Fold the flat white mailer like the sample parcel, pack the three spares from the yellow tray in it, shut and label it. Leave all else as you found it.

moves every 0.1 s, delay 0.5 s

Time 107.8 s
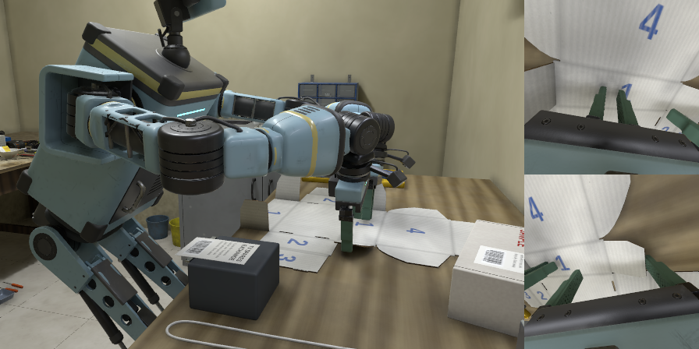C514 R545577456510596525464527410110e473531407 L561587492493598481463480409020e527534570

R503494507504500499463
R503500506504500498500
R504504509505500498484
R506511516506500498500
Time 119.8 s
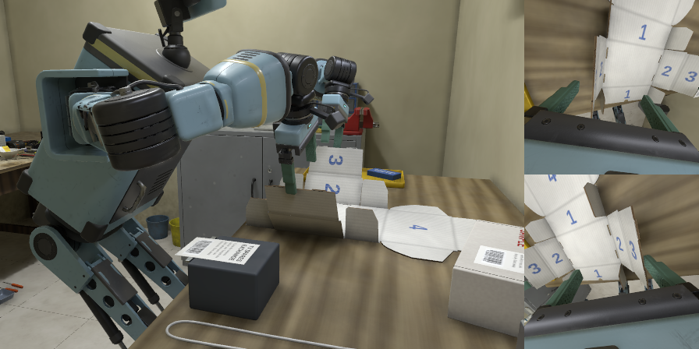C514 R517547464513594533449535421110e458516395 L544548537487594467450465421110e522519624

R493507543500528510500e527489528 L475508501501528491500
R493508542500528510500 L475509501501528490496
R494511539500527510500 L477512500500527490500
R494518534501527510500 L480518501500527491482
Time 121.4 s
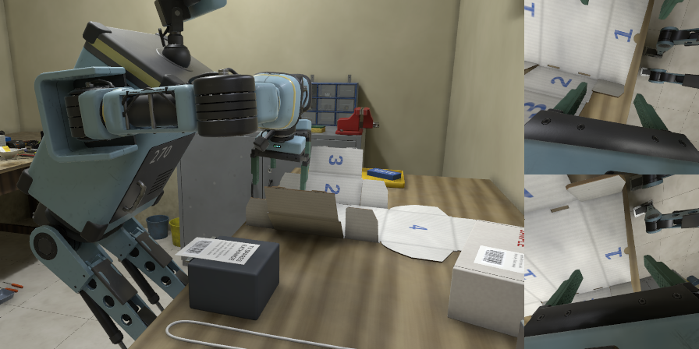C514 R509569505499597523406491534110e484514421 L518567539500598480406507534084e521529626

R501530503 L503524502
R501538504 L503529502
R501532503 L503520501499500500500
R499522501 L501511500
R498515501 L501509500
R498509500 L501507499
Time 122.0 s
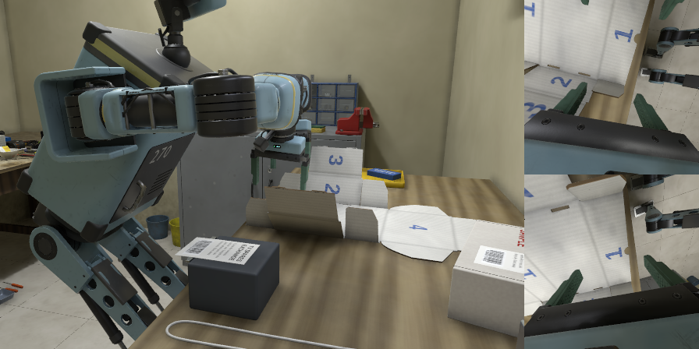C514 R509573505499597523406491534110e485517421 L518570539500598480406507534084e520531626

hold
R498507500 L501501500
hold
hold
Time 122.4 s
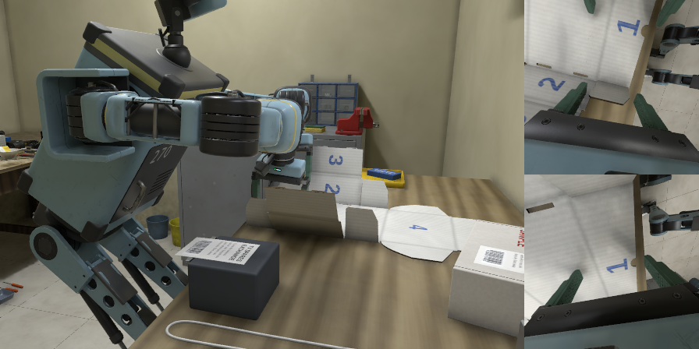C514 R509585506499597522406492534110e486523422 L519578539500598479406507534084e519535628

R498506500501500503500
hold
L501499500
hold
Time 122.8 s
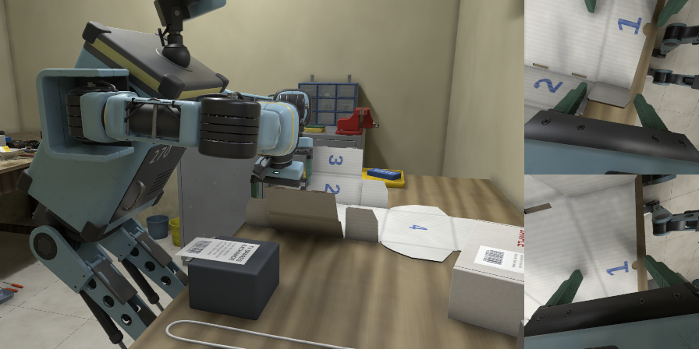C514 R509585506502598522406494534110e486523422 L519579539500598479406507534084e519535628

hold
hold
R497511501e501505502 L504500498
R496516501e501507502 L507500497
R496516501 L508500497
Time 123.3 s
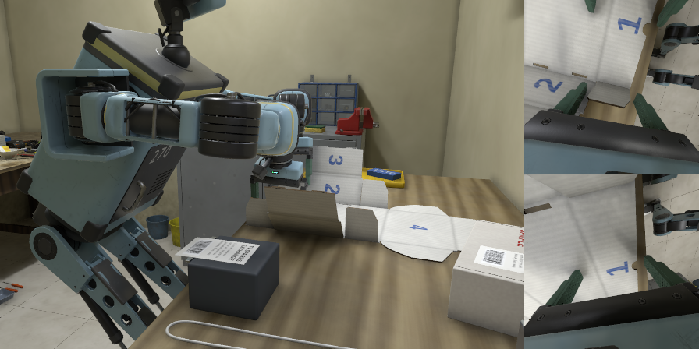C514 R509585506502598522406494534110e486523422 L519579539500598479406507534084e519535628

R496516501 L508500498
L507499498
L508496498500500499500
L509493497
L511491496
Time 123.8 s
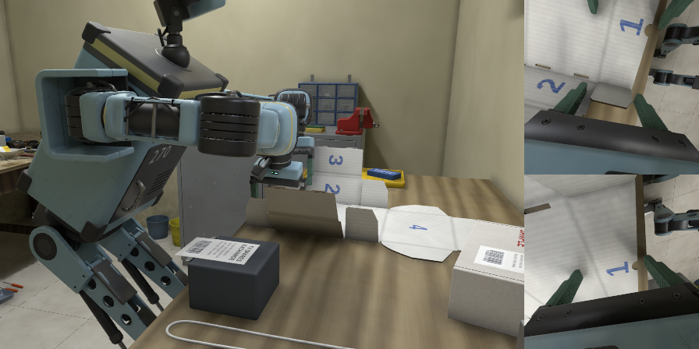C514 R509586506505598521406497534110e486522422 L520579538500598479406507534084e520535627

L516488495503500498500
L521485493507500497500
L524486491509500497500
L525491490510500498500e512485472
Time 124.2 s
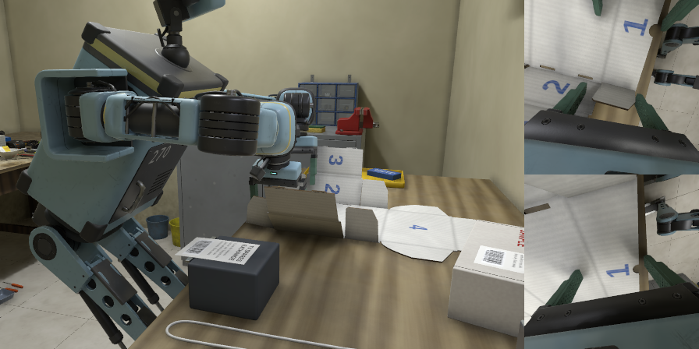C514 R509586507506598521406498535110e486522423 L522577538499598479407507535086e520534625

L527496489509499499500e510488473
R495514501502499508481 L528500489507499500500e508492474
R498513500 L528506489505500500500
R501512499502499508467 L526509490502500500500
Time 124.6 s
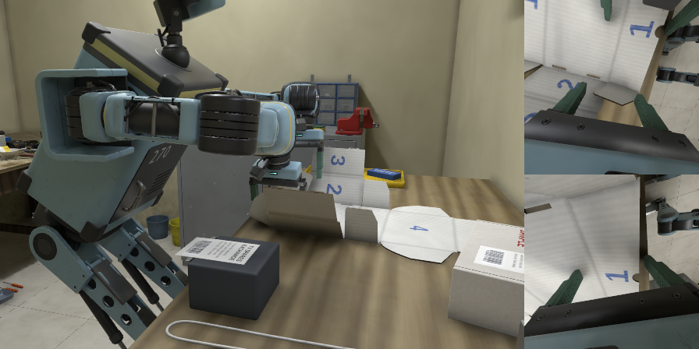C514 R510586507506598521406498535110e486522423 L528572535501599486407506536086e524530618

R499511499 L516510494
R498512500502499508480 L506508498
R500513499
R499513500502500507485
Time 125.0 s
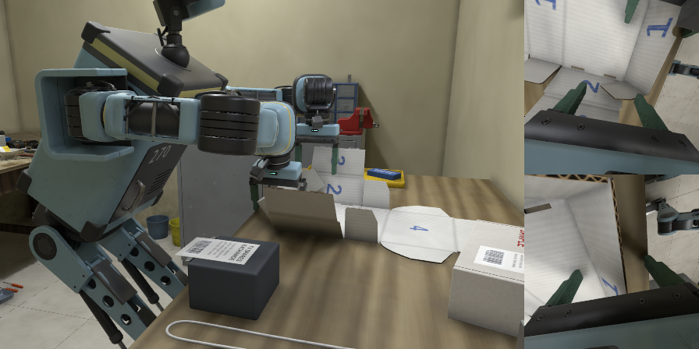C514 R510586506506598521406499535105e486522423 L538569531500600499407501536085e528526606

R501513499
R500514499501499506486
R502514498
R500514499501500506492 L502504500
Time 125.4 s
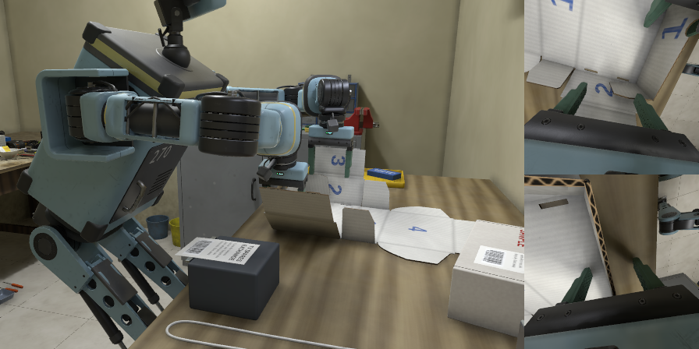C514 R514586505505598521406497534065e486522422 L544570529499600500407499536084e528526604

R502514498 L510490499500500500500
R501515498 L521475497
R500516499 L535479491
R499517499 L546494485500500501500
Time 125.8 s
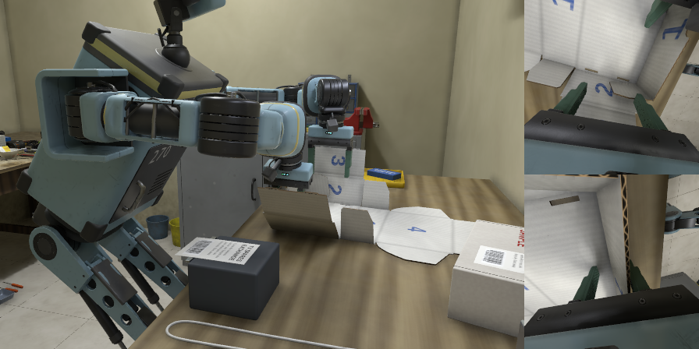C514 R516586504504598522406496534042e486523422 L544570529500600500407500536083e528526604

L551506482
L549511482e502494461
L537513487e501497468
L524513492
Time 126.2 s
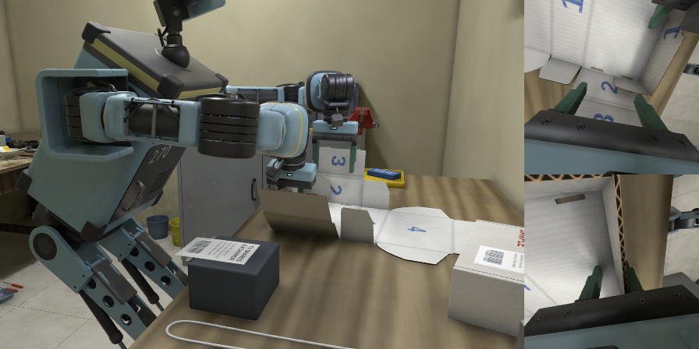C514 R517586504503597522406495534034e486523423 L549563528500600500407500536084e529523600

L512511497500500500500
hold
hold
L502501499
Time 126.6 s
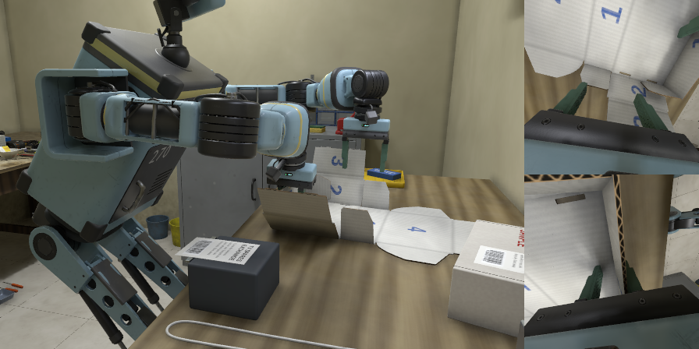C514 R517586504503598522406495534034e486523423 L569565520498600500407498536084e530521584

hold
hold
hold
hold
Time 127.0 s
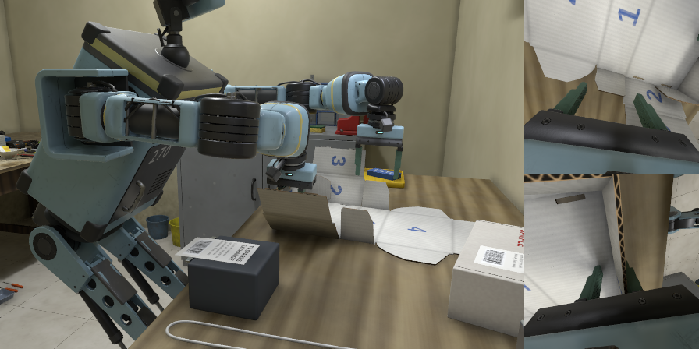C514 R517586504503598522406495534034e486523423 L573568519498600500407498536084e530522582

hold
L503503499
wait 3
L503519496500503500500
L503534493501505500500
L500532496501504501500
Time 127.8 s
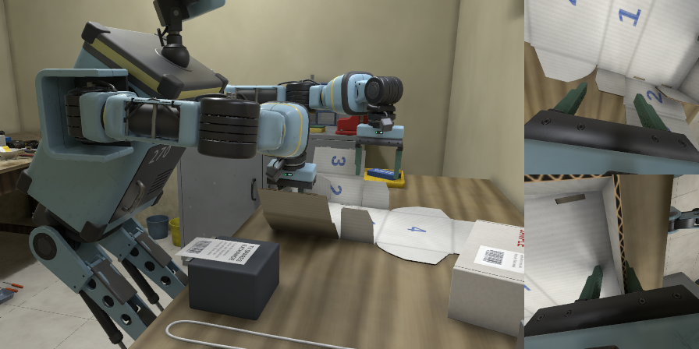C514 R517586504503598522406495534034e486523423 L573568519499600500407499536084e530522581

L497518500
L494509503
L494503504
L496500503500500500500
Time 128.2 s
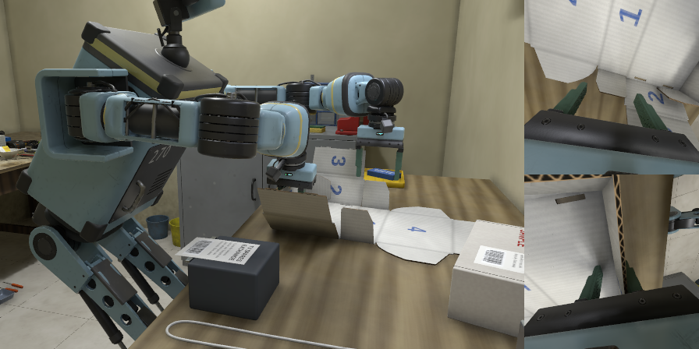C514 R517586504503598522406495534034e486523423 L573573518499600500408499539084e529526580

L497497501
L495494502
L493492504
L488489506
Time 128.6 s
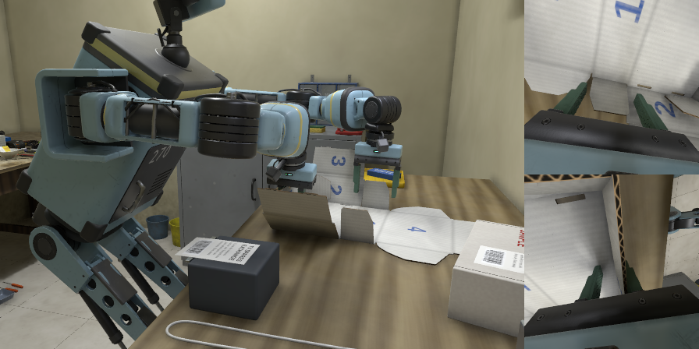C514 R517586504503598522406495534034e486523423 L571580518498600501409498541084e529529582

L483487507e501491515
L478489509
L475493510501500502500
L474498510501500502500
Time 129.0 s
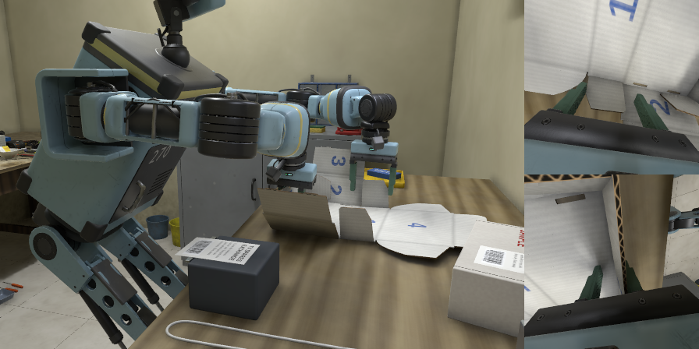C514 R517586504503598522406495534034e486523423 L569577519500600500409499541086e530528585

L474502509501500502500
L473508508
L475512507
L482515506
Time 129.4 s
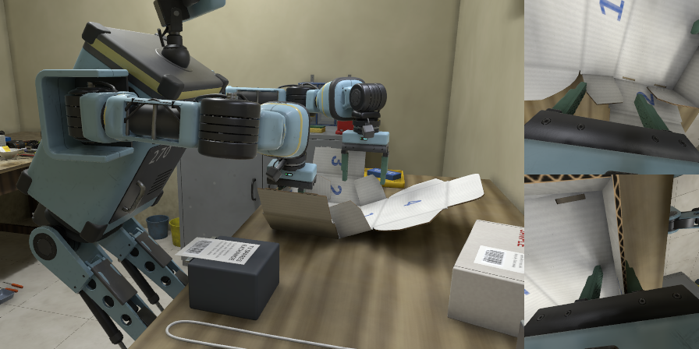C514 R517586504503597522406495534034e486523423 L562571522501600500409501541086e530525593

L490516503501501503493
L495516501
L497515500502500504487
L498515499
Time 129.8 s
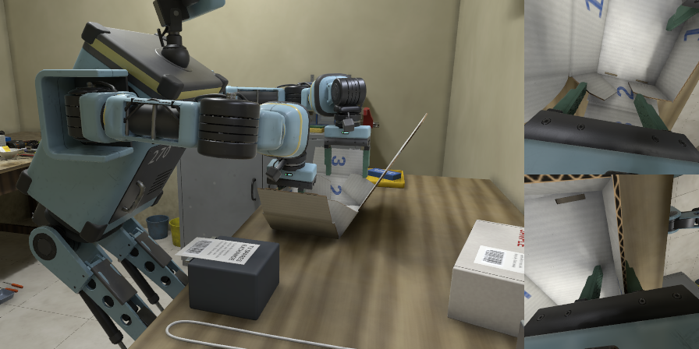C514 R517586504503597522406495534034e486523423 L552569525503600499408503540085e529526600

L499512498
hold
hold
hold
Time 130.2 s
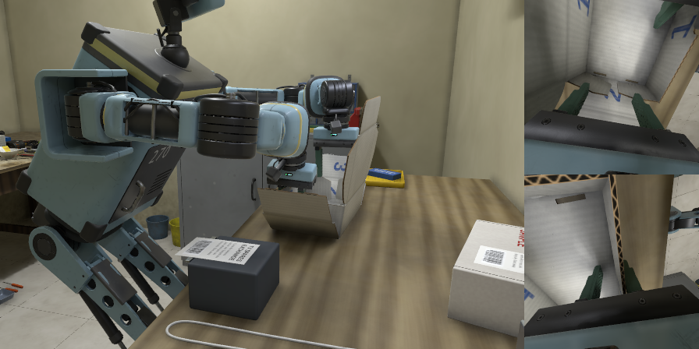C514 R517586504503597522406495534033e486523423 L547571526503600499409503541072e529527601

L499511497
L498510495
hold
hold
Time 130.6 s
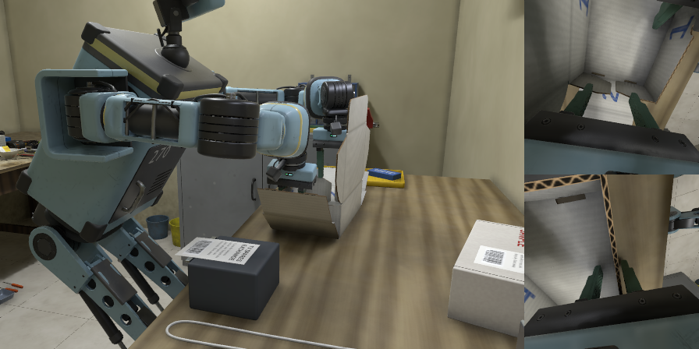C514 R517586504502597522406494534033e486523423 L547571526502600500408502540065e529527601

hold
hold
R499490499501500503518
R499463499500499503526e499478499
